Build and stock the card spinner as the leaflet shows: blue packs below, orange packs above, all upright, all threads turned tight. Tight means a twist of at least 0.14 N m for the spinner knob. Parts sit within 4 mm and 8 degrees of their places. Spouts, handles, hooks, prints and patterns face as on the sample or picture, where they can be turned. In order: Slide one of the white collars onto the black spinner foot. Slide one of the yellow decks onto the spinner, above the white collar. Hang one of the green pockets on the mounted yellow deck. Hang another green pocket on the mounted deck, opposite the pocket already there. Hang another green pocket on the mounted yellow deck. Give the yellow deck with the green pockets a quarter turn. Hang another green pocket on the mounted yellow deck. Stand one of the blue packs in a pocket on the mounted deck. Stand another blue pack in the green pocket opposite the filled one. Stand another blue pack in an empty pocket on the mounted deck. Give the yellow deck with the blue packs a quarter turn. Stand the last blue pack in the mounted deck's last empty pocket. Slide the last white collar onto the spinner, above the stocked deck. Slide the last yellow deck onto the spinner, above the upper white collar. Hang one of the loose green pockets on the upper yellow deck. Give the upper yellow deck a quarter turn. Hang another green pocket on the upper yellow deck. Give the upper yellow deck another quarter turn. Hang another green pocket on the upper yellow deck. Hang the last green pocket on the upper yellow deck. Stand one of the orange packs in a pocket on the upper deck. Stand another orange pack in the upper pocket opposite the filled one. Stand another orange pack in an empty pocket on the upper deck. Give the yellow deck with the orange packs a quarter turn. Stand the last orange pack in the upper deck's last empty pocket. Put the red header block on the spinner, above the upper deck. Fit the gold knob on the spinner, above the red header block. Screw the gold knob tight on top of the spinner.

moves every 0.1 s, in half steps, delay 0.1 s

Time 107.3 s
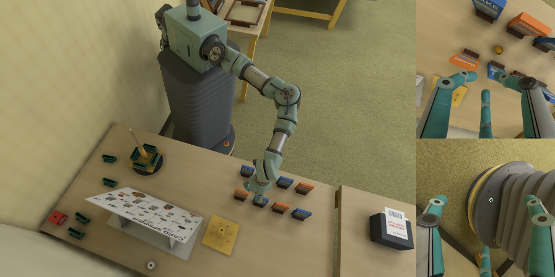C558 R447852578540587472522461410142t500418647i571541647m429541647e425731592 L549736326499600500577500564036t500526647i523487647m477487647e570653389

L540494475500418500500
L529504483500444500500
L514514495499472499500
L503514500
hold
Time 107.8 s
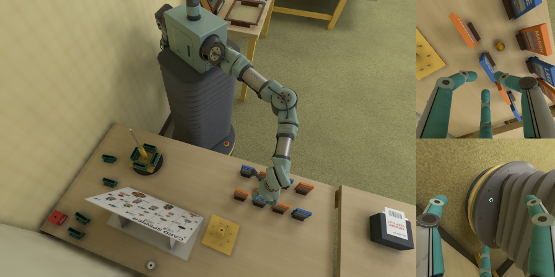C558 R447852578540587472522461410142t500418647i571541647m429541647e425731592 L557738321500600501532499595036t500526647i523487647m477487647e568657387

hold
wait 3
L500496503
L499496504
hold
hold
